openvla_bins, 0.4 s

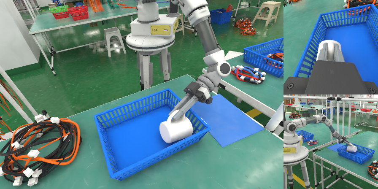R 116 74 524, -72 68 -13, -42 -28 86, 14. Camera 510, -8 -77 -64

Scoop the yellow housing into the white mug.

124 125 137 135 137 115 0
